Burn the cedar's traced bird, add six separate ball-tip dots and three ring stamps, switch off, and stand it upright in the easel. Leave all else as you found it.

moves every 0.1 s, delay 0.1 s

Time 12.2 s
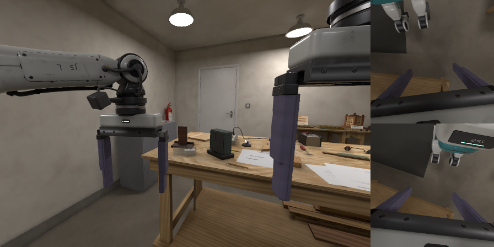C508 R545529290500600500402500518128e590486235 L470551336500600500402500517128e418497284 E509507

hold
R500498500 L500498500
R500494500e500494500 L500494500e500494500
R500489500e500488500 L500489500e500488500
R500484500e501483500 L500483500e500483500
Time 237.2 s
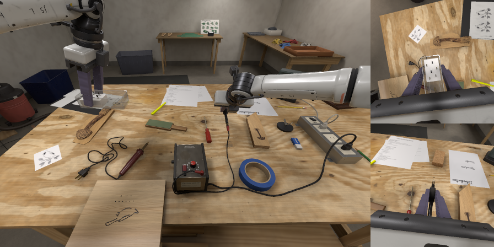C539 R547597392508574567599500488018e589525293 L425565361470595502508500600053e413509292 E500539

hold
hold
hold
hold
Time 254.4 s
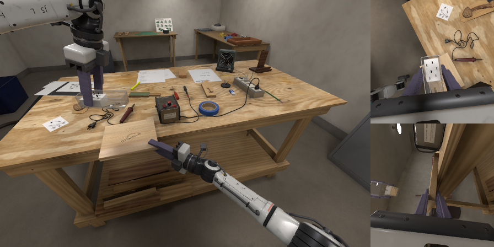C539 R464617360414500551500600500019e569604268 L425565361470596502508500600053e414509292 E500539

hold
hold
hold
hold
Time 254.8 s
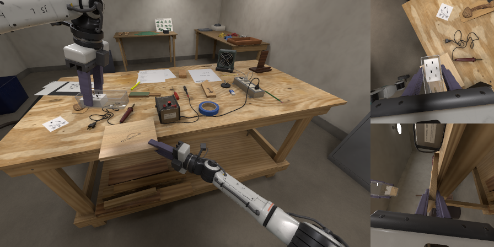C539 R464617360414500551500600500019e569604268 L425565361470596502508500600053e414509292 E500539

hold
hold
hold
R498485502
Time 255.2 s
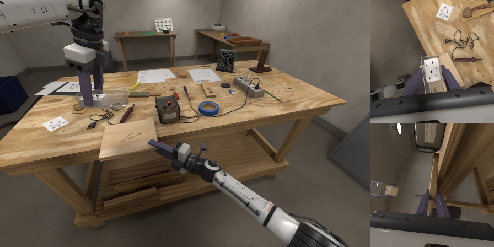C539 R464617360414500551500600500019e568604268 L425565361470596502508500600053e414509292 E500539

R495467504501500499500
R493449509504502499500
R494443513507504500500
R497440521511508499500
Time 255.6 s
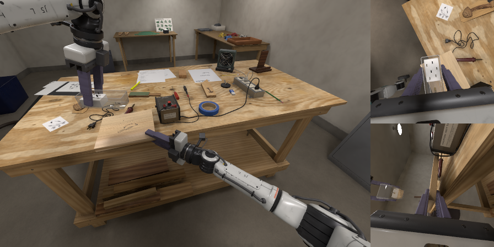C539 R462599364416501555504600504019e575594278 L425565361470595502508500600053e414509292 E500539

R501440527515512496500
R507441529516515493500
R512441529516516491500
R518442528515516489500
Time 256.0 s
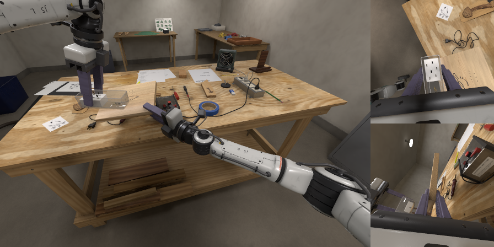C539 R465575377431497572519596522019e578574291 L425565361470595502508500600053e414509292 E500539

R524443527513516488500
R530445525511516487500
R534447521509516485500
R535449516506514483500
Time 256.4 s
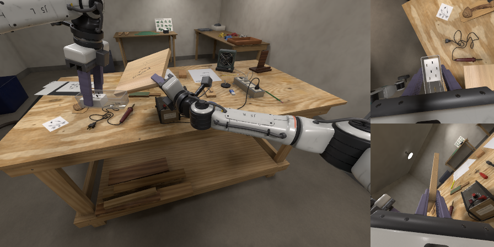C539 R478552387451500587547584526019e580548298 L425565361470595502508500600053e414509292 E500539

R533451511503512482500
R530453504501509481500
R523457495499505480500
R515462485497501480500
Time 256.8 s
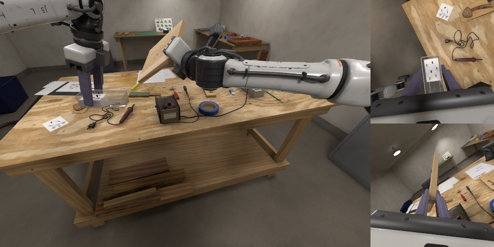C539 R491533389465516592574565517019e582520294 L425565361470596502508500600053e414509292 E500539

R506467476495497480500
R496474465493494480500
R487481456492491480500
R481492448492489479500
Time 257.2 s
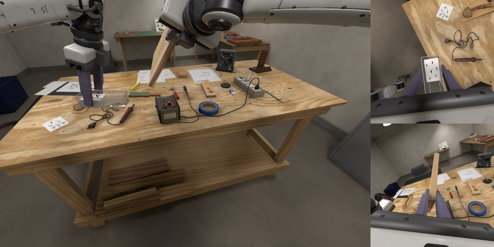C539 R490522374466539586590541517019e581499285 L425565361470596502508500600053e414509292 E500539

R479500444492488478500
R481507443491489478500
R484511445491491479500
R489513453493493482500
